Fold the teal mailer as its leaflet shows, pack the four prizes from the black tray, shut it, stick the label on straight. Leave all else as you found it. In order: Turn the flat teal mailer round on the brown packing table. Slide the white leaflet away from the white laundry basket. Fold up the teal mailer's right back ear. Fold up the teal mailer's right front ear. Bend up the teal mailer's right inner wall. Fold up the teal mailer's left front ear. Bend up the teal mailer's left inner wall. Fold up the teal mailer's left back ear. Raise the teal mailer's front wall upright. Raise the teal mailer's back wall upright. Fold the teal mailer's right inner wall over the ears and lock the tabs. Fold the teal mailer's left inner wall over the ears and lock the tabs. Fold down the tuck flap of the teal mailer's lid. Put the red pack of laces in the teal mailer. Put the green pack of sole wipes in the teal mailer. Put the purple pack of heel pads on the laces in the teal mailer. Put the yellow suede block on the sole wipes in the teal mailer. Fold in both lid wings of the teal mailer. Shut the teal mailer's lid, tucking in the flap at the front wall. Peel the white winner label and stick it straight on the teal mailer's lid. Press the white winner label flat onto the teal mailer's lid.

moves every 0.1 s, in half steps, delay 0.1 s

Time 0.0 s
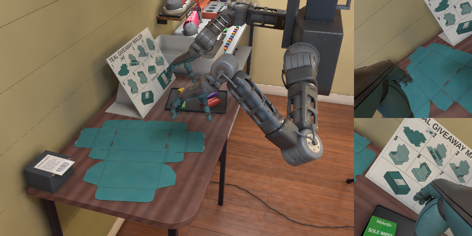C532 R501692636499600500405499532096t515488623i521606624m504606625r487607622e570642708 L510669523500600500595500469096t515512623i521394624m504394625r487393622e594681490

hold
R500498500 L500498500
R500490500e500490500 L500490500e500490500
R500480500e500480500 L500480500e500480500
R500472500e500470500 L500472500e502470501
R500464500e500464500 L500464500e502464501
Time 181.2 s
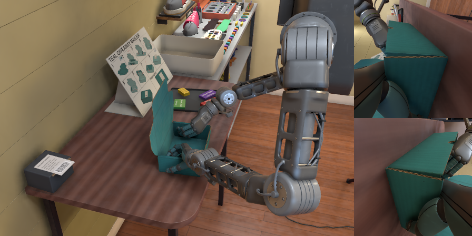C532 R502718569424555533471517406004t516539623i520559624m504558625r487556621e628659595 L490718518425562521477506403032t515482625i521434626m505435626r488432621e563655412

L503500484491498508500i500500499m499506500r500505500
L503500484490498505500m500506500r500505500
L502500486490498505500m500506500r500505500
L498500487492500504500t501491498i500505499m500503498r500507500
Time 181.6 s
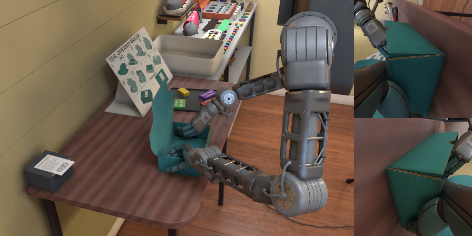C532 R502718569424555533471517406004t516539623i520559624m504558625r487556621e628659595 L490717516423561518478500403028t515481625i521435625m504440626r488437622e567656413

L498500487493500502500t502481496i499511498m500505497
L498502487t502472492i499515496m501507495
L499502489497500501500t502477492i499513495m501508496
Lt502480493i500515495m501510496r500503500
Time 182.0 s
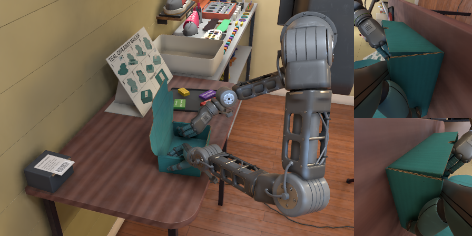C532 R502718569424555534471517406004t516539623i520559624m504558625r487556621e628659595 L490716514422560515478495403010t516467622i520441624m504443625r488444622e569656413

R501512498 L500502494499500502500
Lt502480493i499515495m500511496r500504500
Lt501479492m500510496r500504498
Lt502478492i499513495m500510496r500505498
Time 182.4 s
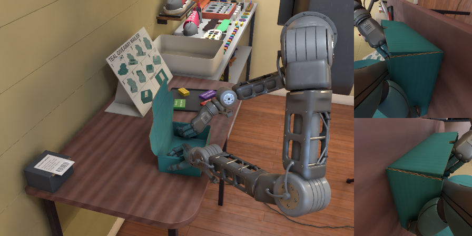C532 R502718569424555533471517406004t516539623i520559624m504558625r487556621e628659595 L490716514421560514478494403005t516466622i520445624m504446625r488446622e569656414

Li500514495m501511496
Li500513495
Lt502477491
hold
L498506493t501482493i499509496m501508496
L500510494503500503500t501485495i500507497m501507497r501503499
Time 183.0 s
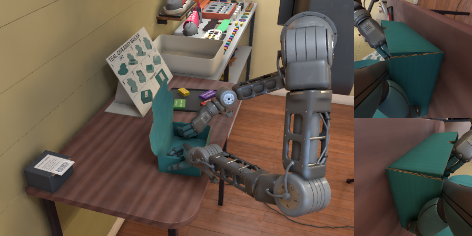C532 R502718569424555534471517406004t516539623i520559624m504558625r487556621e628659595 L490716514421560514478494403004t516466623i521447624m503447626r487447622e569656413

L500514494503500505500t501487496i500506498m501506497
L500520494502502507500t500489497i500504499r501502499
L500524494502502507500t500489497m500505498
L501528492502502507500t501490497
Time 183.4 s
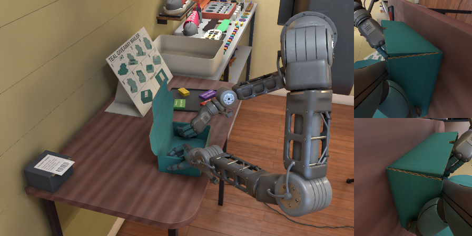C532 R502718569424555533471517406004t516539623i520559624m504558625r487556621e628659595 L490716515420558515478496402005t516467623i521447624m504448625r488448622e570656414

L501528492501502509500t501490497
L501528490r500501500
Lt501490497m501503498
Li500502499
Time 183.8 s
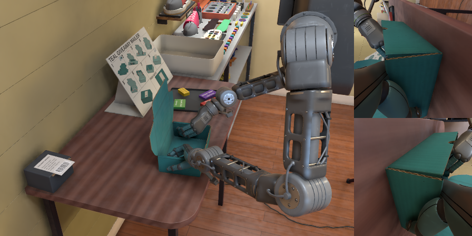C532 R502718569424555533471517406004t516539623i520559624m504558625r487556621e628659595 L490717515421559515478496402005t515469624i521448624m504449625r488448621e570656414

hold
L501528490t501492498i500501499
L501532490500502513500t501494499i500500499m500502499
L501534490498502512500t501495499i500499500
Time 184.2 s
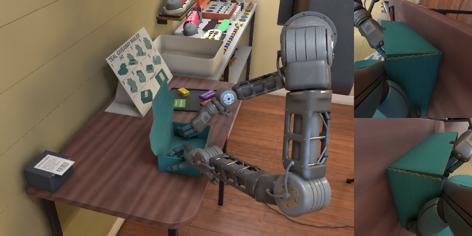C532 R502718569424555533471517406004t516539623i520559624m504558625r487556621e628659595 L490717515421559516478496402006t514469623i521448624m504449625r488449621e570656414

L501536490496502511500i500499501
L502536488t502495499m500501500
hold
L502534488t502496499
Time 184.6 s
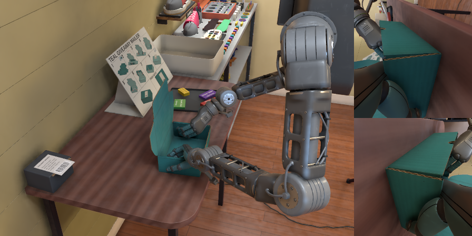C532 R502718569424555533471517406004t516539623i520559624m504558625r487556621e628659595 L490718515421559515478495403007t514470624i521447624m504449625r488449621e570656415

Li500499500
L502534488502502515500
Rt503526488i500488495m500492497 L502526488500502513500t501498500
R503510499t503524488i500489495 L500516487495502509500t500499500i500501500m500499500
R503508499t503523489m501493497 L497504489494500506500t500502500i500498500m500497500r500497500
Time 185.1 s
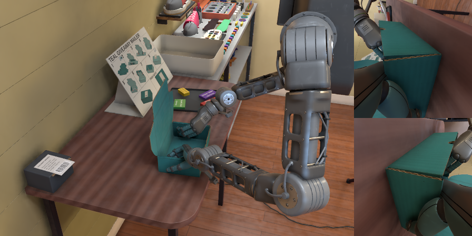C532 R502718569424555534471517406004t516539623i520559624m504558625r487556621e628659595 L490718515421560514478494403009t514471624i521446624m504449625r488449621e569657415

R504506501t503522490i500490496 L495494490496500505500t500504500i500496500m500495500r500495500
Rr501497499 L496482492497500497500t500510500i500485500m500486500r500486500e495496494
R503506499t502521491 L497474495499500483500t501505500i500486501m500486499r500489500e479490487
L501480498500498481500t501501500i500489500m500485499r500490500e476490488
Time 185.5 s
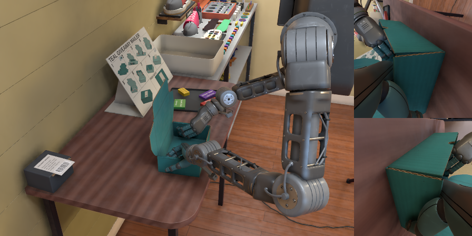C532 R502718569424555534471517406004t516539623i521559624m505558625r488557621e628659595 L489715513424564510478490403025t514477624i521437625m504439625r488440621e569657414

R503506499r500497499 L501492498i500496500m500493500r500492500e487494494
L504500499i500499500m500498501e497498497
Le501500498
hold
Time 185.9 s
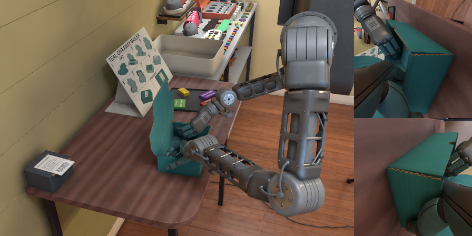C532 R502718569424555534470517406004t516539623i521559624m505558625r488557621e628659595 L490713513428569509478491403032t515477624i521430625m504429625r488430621e566655413

hold
L503496499499500496500
L509474497497500484500
L517450493494498471500
R503504499 L530428491492498464500e478488485
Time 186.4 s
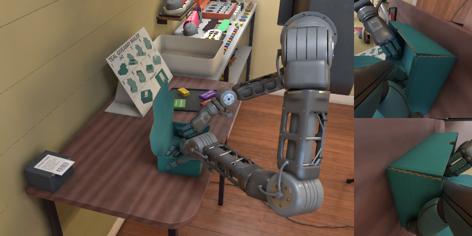C532 R502718569424555534470517406004t516539623i521559624m505558625r488557621e628659594 L491711513432573509478491403032t515477624i521430625m504430625r488430621e564655412

R502504501 L538418491494496467500t500501500i500499500m500499500r500499500
R495502503503506505500 L535424490505484478500
R487502507503508505500 L521434488514474490500
R481502509501510504500 L512438489518470495500
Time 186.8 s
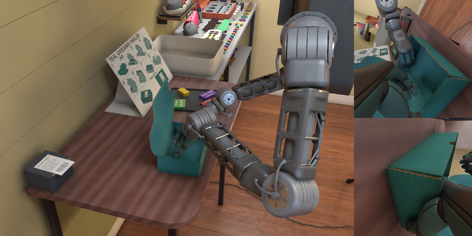C532 R502718569424555534470517406004t516539623i522559624m505558625r488557621e628659594 L497697511448585504479492403033t515477624i521429625m504429625r488429621e562653409

R473502512503510503500t502520491i499490496 L499436496518468497500
R470502514503512503500 L492438499518468497500
R472502514503512505500 L484438503518468497500
R470500516503512505500 L474440509519468500500
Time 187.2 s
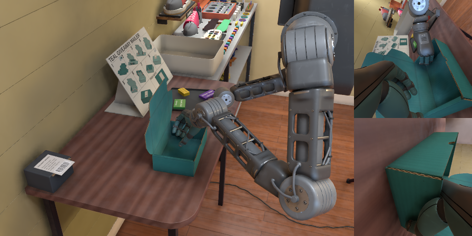C532 R499718570425555537466517407004t516540623i521560624m505558625r487557621e626661590 L500683509451587504502505400034t515477624i521429625m504429625r488429621e572654410

R472500516501510503500 L471442512519468500500e530528558
R475500513501510503500 L469446513518468497500e523528568
R477500512503510505500 L465448516518468497500
R482504509 L459450518517468499500
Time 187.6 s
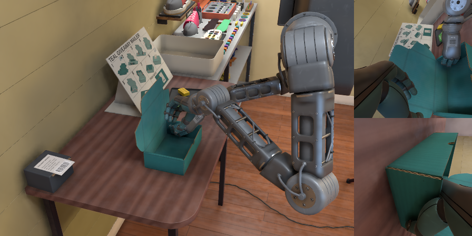C532 R494717572428555542460517410004t517540623i521560624m505558625r487557621e623663586 L494669512452588505529521406034t515477624i521429625m504429625r488429621e578659421

R489508507 L457454522517468499500e488520563
L458458527520468498500e467514546
L457462529520470498500e453510537
L458466535517470499500e448508538
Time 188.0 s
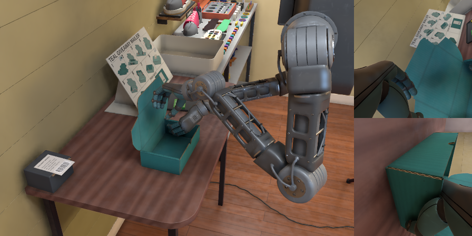C532 R492717573429555544458517411004t517540623i521559624m505558625r487557621e622663584 L486659517453588505551532420034t515477624i521429625m504429625r488429621e575663435

L456470539517468499500e445504541
L456474541520468498500e445502541
L457478543520470498500e445498541
Rt501520491i499491497r501496499 L458484546518470497500e444494543
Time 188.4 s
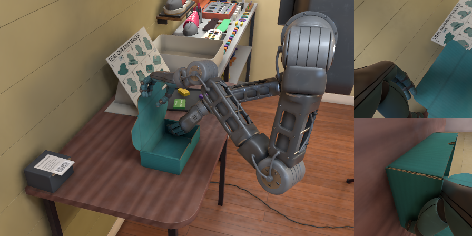C532 R492718573429555544458517411004t517540623i521559624m505558625r487557621e622663584 L476652525453588506568541439034t515477624i521429625m504429625r488429621e563664444

L460488548518468497500e444492543
L459492550519468500500e444488543
L462492547517472499500e447486540
L476496528511482499500e467490525
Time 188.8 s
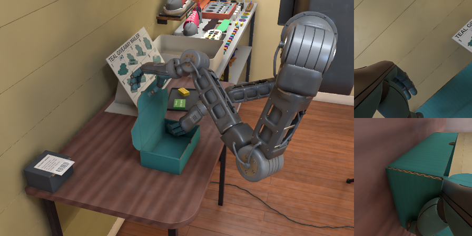C532 R492718573429555544458517411004t516539623i521559624m505558625r488556621e622663584 L469650534453588507580545460034t515477624i521429625m504429625r488429621e551663454

L491498510504494499500
hold
hold
hold
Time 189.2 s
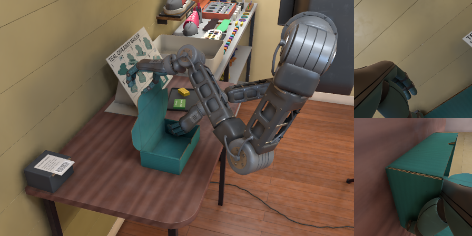C532 R492718573429555544458517411004t516539623i521559624m505558625r488556621e622663584 L465649539453588508584547472034t515477624i521429625m504429625r488429621e547661457

L500500500
L499500502
hold
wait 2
L503518499501502503500t500496500i500504500m500505500r500504500e495500475
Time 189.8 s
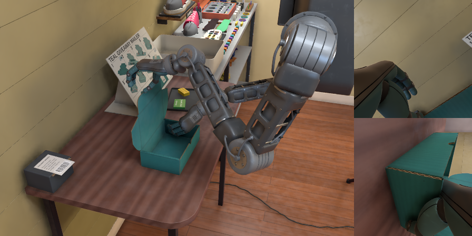C532 R492718573429555544458517411004t516539623i521559624m505558625r488556621e622663584 L465649539453588508584547472034t515477624i521429625m504429625r488429621e547661457

L507538498501506504500e488498450
L509546497501506504500t500496500i500504500m500505500r500504500e486494443
L509542499503506503500t500496500i500504500m500505500r500504500e486492452
L504526499501504503500i500504500m500505500r500504500e491496470
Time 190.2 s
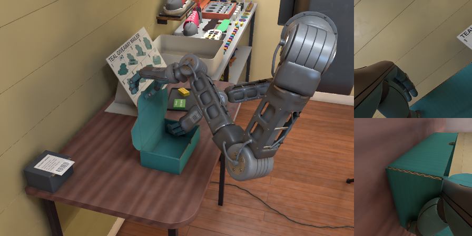C532 R492718573429555544458517411004t516539623i521559624m505558625r488556621e622663584 L466656539451587510581550470025t515473624i521433625m504434626r488433621e545661449

Lt500497500i500504500m500506499r500504500
Lt500497500i500504500m500506499r500504500
L500500500498498499500t500497500i500504500m500505500r500504500
Lt500496500i500504500m500504500r500504500
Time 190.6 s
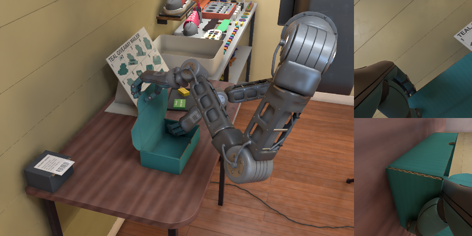C532 R492718573429555544458517411004t516539623i521559624m505558625r488556621e622663584 L467659539451586511581550469015t515470624i521438625m504441625r488438621e544660446

L498500499500500500500t500496500i500504500m500504500r500504500
Lt500496500i500505500m500505500r500504500
L498498499501502503500t500496500i500505500m500504500r500504500
L504500499506502514500t500495500i500505500m500504500r500504500
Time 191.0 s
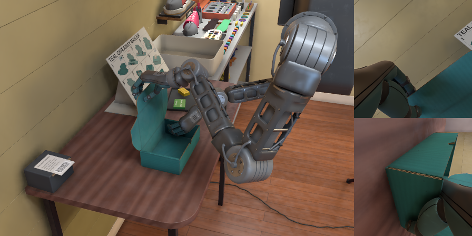C532 R492718573429555544458517411004t516539623i521559624m505558625r488556621e622663584 L467659539450586510581550469006t515466624i521444625m504446625r488443621e544660446

Rt500519491i500492497m500492496r500495498 L509502497511500526500t500501500i500505500m499500500r500505500
L514506494513500533500t501492498i500503499m500502499r500501500
L512512495514500536500t502479492i499510495m500505497r500503499
L512522495511500533500t504468486i499516492m501508496r500504498
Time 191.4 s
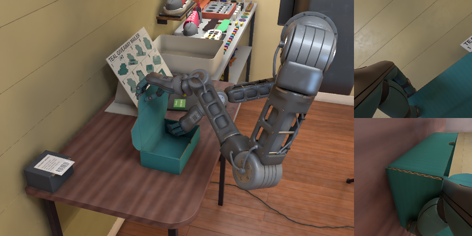C532 R492718573429555544458517411005t516539623i521559624m505558624r488556621e622663584 L468658538435574517569567473005t515466625i521445626m504448625r488445622e549661441

L509530497510500528500t504468485i499518491m501509495r501506497e521502479
L502542501508500521500m501511494r501507497
L492552504507502519500t504473487
L483558507506502514500t505477489i500518492m501513493
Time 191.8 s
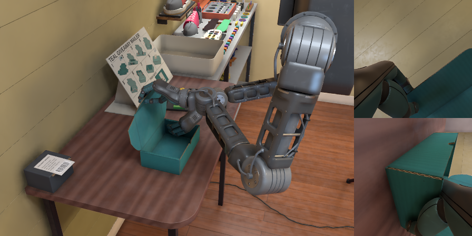C532 R492718573429555544458517411005t516539623i521559624m505558624r488556621e622663584 L468662538421558522554581479000t514458622i519446624m504446626r487444622e554662437

L479564508505500512500r501507497
L471560512503500509500
L468558515504500508500t503474487i496515493r500502499
L469560518503500505500
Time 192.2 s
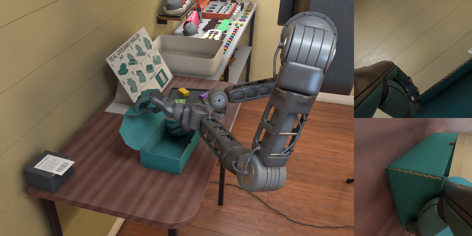C532 R492718573429555544458517411005t516539623i521559624m505558624r488556621e622663584 L462671540416548524545588482000t517461623i524448624m505447625r488449620e551662439

Rt502521491i499491497m500494498r500498499 L479556512501502503500
L518514497499502496500
L560472481497500489500t504475488i500518492m500515492r501503499
L584458472496500486500
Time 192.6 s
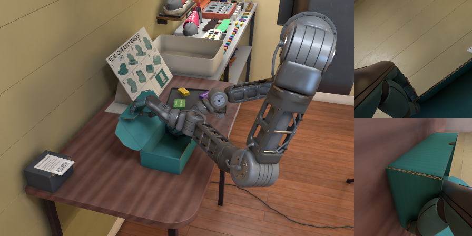C532 R492718573429555544458517411005t516539623i521559624m505558625r487556621e622663584 L459675541414544525541590484000t515460623i519446625m505446626r487448621e548661442

L587466471496500486500
L582478473495500488500
L570488478
L542496488499500496500e519496479
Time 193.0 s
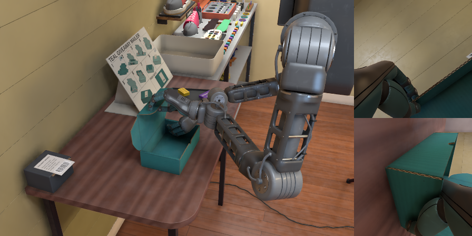C532 R492718573429555544458517411005t516539623i520559624m504558625r487556621e622663584 L478667534418551524548586481000t516461623i522448625m506448625r488449621e559662432

hold
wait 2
Rt501516494i500493498m500495498r501498499 Lt502479492i498511495m499509496
Rt500505498i500498499m500498499r500499500 Lt501493498i499504499m500503499r500501500
Rt500499500i500501500m500501500r500501500 Lt500501500i501499500m501499500r500499500
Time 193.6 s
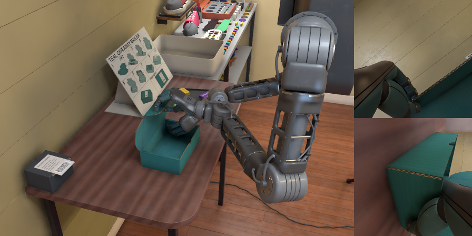C532 R492718573429555544458517411005t516539623i521559624m504558625r487557621e622663584 L481667533418552524549585481000t516461623i521448624m505448625r488449621e562662429

Rt500497500i500503500m500503500r500503500 Lt501503500i501497500m501497500r500497500
Rt500495500i500505500m500505500r500505500 Lt500504499i501495499m501495499r500495500
Rt499487501i500512501m500511500r500511500 Lt500515500i500483500m500482501r500483501
Rt499485501i500509501m500509500r500511500 Lt500512501i500482500m499484500
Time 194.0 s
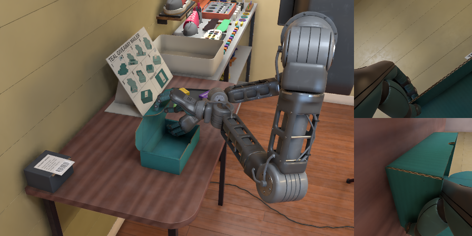C532 R492717573429555544458517411011t516536623i521563624m504561625r487559621e622663584 L481667533418552524549585481005t516464624i522445625m506445625r488446621e562662429

Rt499486501i500503501 Li499489501m498490500
Rt499491500 Lt500502500i499498500r500496500
Ri500499500
R497506503501500503500t500498500 L505494497i500501500
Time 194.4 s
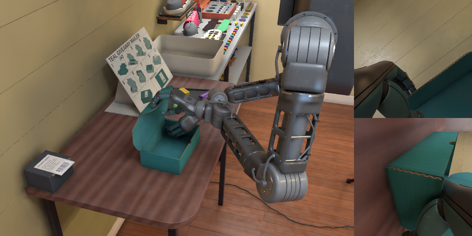C532 R492718573429554544457517411036t515519624i521570625m504570625r487570621e622663583 L481667533418553524549585481032t516476624i521429625m504430625r488431622e562662429

R500500494492490504500t500500501 L526464489
R502492488482482503500t500502501e488482584 L547438477501498498500
R506486494480488491500t500503500 L531450462510500488500
R508476494484498478500t500504500 L501480444519502479500
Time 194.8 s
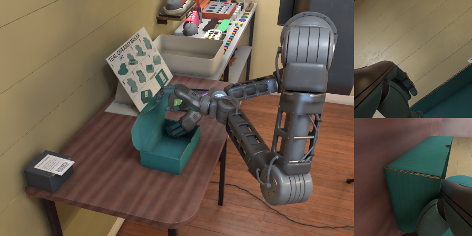C532 R492717572427556538462513408038t514517624i521570625m504570625r487570621e620661592 L485662531418553524549585481031t515476624i521430625m504430625r488430622e565661427

R512456489486500470500t500504500 L485492434522504476500
R526438491487502467500 L485494434525504474500
R538424491488504465500t500502500 L486496437525504474500e497462430
R543424490487506467500t500494500i500507501m500507501r500507500 L484498436523502474500e493456431
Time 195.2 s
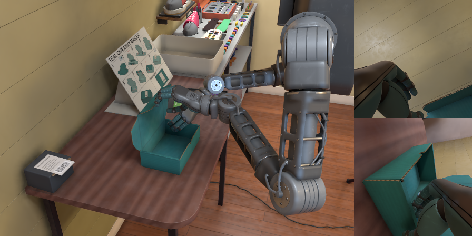C532 R496709570439574528466507406033t515522625i521570625m504570625r487570621e619661595 L486657518430562535564576492031t515476624i521430625m504430625r488430622e567656414

R534448506487516481500t500489500i500512501m500512501r500512500 L478502436523502474500e491454434
R527480527487530494500i500511500 L474508442525504474500e492452439
R525496533488536498500 L468516450525504474500e487456450
R521496534487536500500 L459522458522502476500e480462462
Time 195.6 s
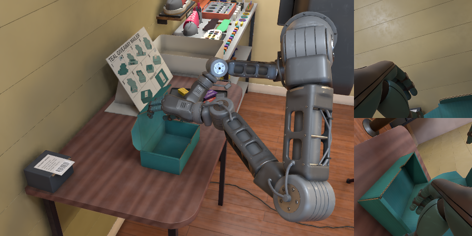C532 R505698571454585526455503411051t515514625i521580626m504581626r487581621e623661594 L482658506444567549578563503031t515476624i521430625m504430625r488430622e565646399

R520498538487536502500 L453530470522502476500
R521500538489538501500 L450536478523504474500
R522500536489538501500 L449538484523504474500
R518500535487536500500 L447538488523502474500
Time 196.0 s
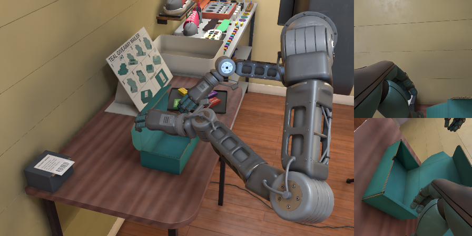C532 R510698579462588530432495426055t515512625i521582625m504582626r487582621e632660586 L473664499459567562589545510031t515476624i521430625m504430625r488430622e560639393

R520502538487536500500e527496469 L451538491525504474500
R520504538489536501500e526494477 L450538493525504474500
R520504536489536501500e525492487 L449540490523504474500
R520504536487538500500e524490497 L449540490523504474500
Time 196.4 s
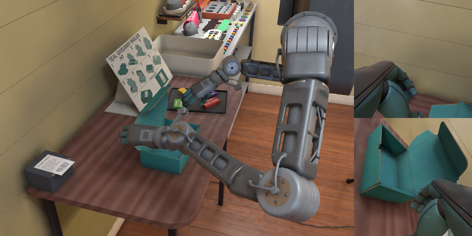C532 R514698587469590530415489448055t515512625i521582625m504582626r487582621e638659579 L462672498474561575596524513031t515476624i521430625m504430625r488430622e553638393

R520506536487536500500e521492492 L449540490523504474500
R520508536489536501500e517494485 L454536492520502475500
R520508536489536501500e516496490 L471522493513500485500
R520508538487536500500e514496496 L490508497
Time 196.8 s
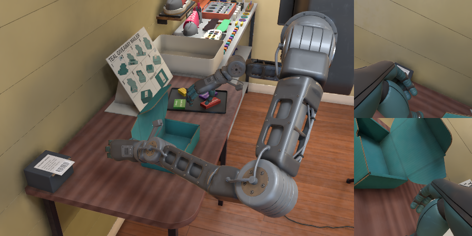C532 R519699594477593529404484475055t515512625i521582625m504582626r487582621e642658577 L452680496488552585599502513031t515476624i521430625m504430625r488430622e541634394

R520510538487536500500e511496499
R518510535487536500500e510494501
R518510535487538500500e508496502
R520510538489538501500e507496504
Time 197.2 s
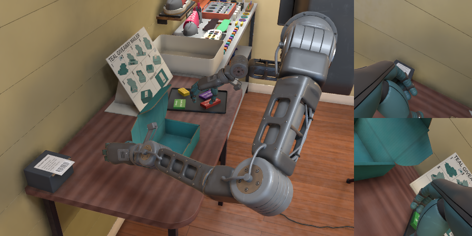C532 R524701602484595525402483503055t515512625i521582625m504582626r487582621e645657577 L450681496489550586599500513031t515476624i521430625m504430625r488430622e540633395

R520510538489536501500e505498506
R520510538487536500500e501500496
R520510538487536500500e499500496
R518510535487536500500e500498506
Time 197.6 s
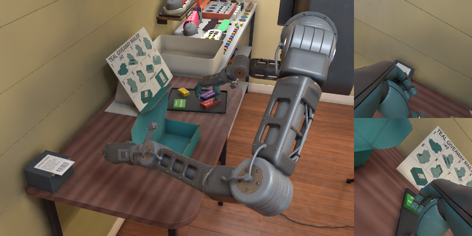C532 R529704610490597520407484532055t515512625i521582625m504582626r487582621e646656577 L450681496489550586599500513031t515476624i521430625m504430625r488430622e540633395

R518510537487536500500e498500508
R520510538489536501500e494506494
R520512538489536501500e494504498
R520512536487538500500e492504504
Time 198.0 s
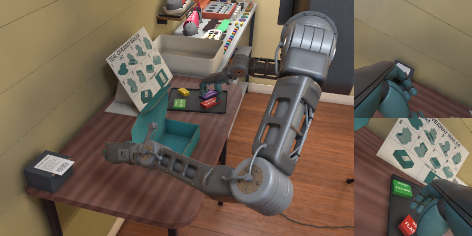C532 R533706618494599513419487557055t515512625i521582625m504582626r487582621e645656577 L450681496489550586599500513031t515476624i521430625m504430625r488430622e540633395

R520508538487538500500e492502512
R520510538487536500500e491504508
R520510538489536501500e489504503
R518510535489534501500e491502514
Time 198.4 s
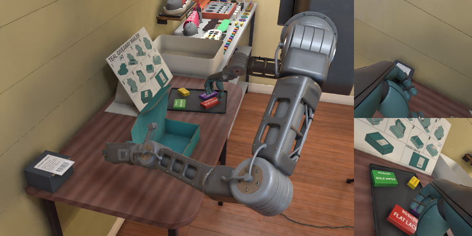C532 R538708626496600505438494578055t515512625i521582625m504582626r487582621e644657579 L450681496489550586599500513031t515476624i521430625m504430625r488430622e540633395

R512506523494520500500e497500516
R506502508498506499500e499500508
R501500498
hold
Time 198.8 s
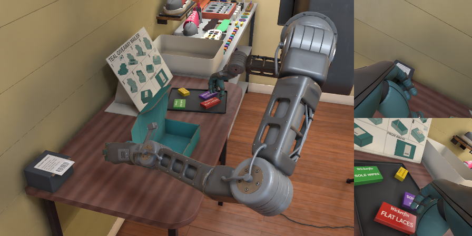C532 R541710631495600500452498588055t515512625i521582625m504582626r487582621e643657581 L450681496489550586599500513031t515476624i521430625m504430625r488430622e540634395

hold
hold
R498500499
hold
hold
